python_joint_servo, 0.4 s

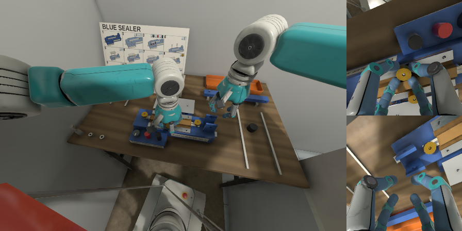R joints 50 13 -65 73 50 -85 39, 431 -51 144, 1 -2 -100, 90 43 0, 34, tips 0 -24 123, 24 0 123, 0 23 123, -23 0 123. L joints 26 18 -55 88 31 -88 3, 348 117 73, 0 1 -100, -58 81 1, 25, tips 0 19 123, 19 0 124, 0 -19 123, -18 0 123. Torso joints 653. Base. Head 20 55. Camera 144 25 456, 54 20 -82, 34 -94 0
right.servo_j([0.880, 0.235, -1.130, 1.280, 0.870, -1.484, 0.678])
right.gripper.move(0.034)
right.move_thumb(0.000, -0.024, 0.123)
right.move_index(0.024, 0.000, 0.123)
right.move_middle(0.000, 0.023, 0.123)
right.move_ring(-0.023, 0.000, 0.123)
left.servo_j([0.446, 0.321, -0.953, 1.537, 0.537, -1.537, 0.046])
left.gripper.move(0.025)
left.move_thumb(0.000, 0.019, 0.123)
left.move_index(0.019, 0.000, 0.124)
left.move_middle(0.000, -0.019, 0.123)
left.move_ring(-0.018, 0.000, 0.123)
torso.move(0.653)
base.move(0.000, 0.000, 0.000)
head.move(0.349, 0.960)

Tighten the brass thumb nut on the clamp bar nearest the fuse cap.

right.move_thumb(0.000, -0.023, 0.123)
right.move_index(0.023, 0.000, 0.123)
right.move_ring(-0.024, 0.000, 0.123)
left.servo_j([0.446, 0.324, -0.952, 1.544, 0.539, -1.540, 0.046])
left.gripper.move(0.037)
left.move_thumb(0.000, 0.025, 0.122)
left.move_index(0.026, 0.000, 0.123)
left.move_middle(0.000, -0.025, 0.123)
left.move_ring(-0.026, 0.000, 0.123)
